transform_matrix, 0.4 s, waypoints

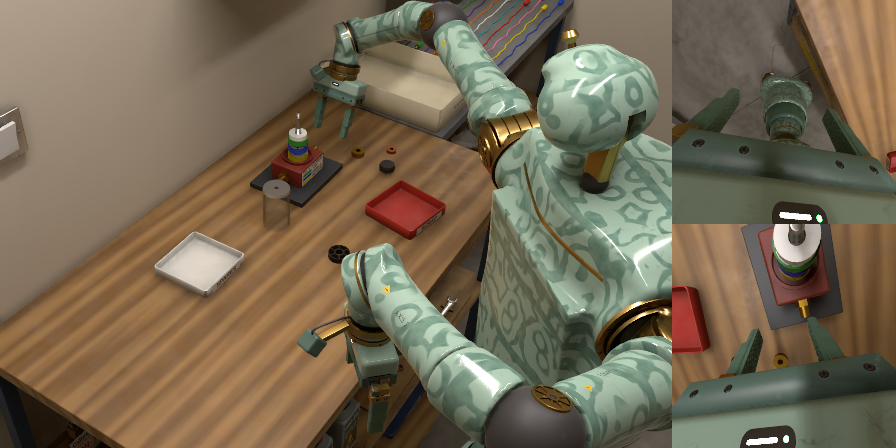R 258 -731 106, 23 22 -95, 70 -72 0, 60. L 399 101 237, 0 0 -100, 0 -100 0, 110. Base. Camera 628 762 1118, -20 -74 -64, -97 22 4
right matrix: 0.680 0.697 0.228 0.258 0.661 -0.717 0.221 -0.731 0.317 0.000 -0.948 0.106; gripper: 0.060
left matrix: 1.000 0.000 -0.002 0.399 0.000 -1.000 0.001 0.101 -0.002 -0.001 -1.000 0.237; gripper: 0.110
base: 0.000 0.000 0.000

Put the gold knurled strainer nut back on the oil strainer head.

right matrix: 0.430 0.903 0.008 0.176 0.903 -0.430 0.008 -0.764 0.010 0.004 -1.000 0.039
left matrix: 1.000 0.000 -0.001 0.399 0.000 -1.000 0.000 0.101 -0.001 0.000 -1.000 0.237
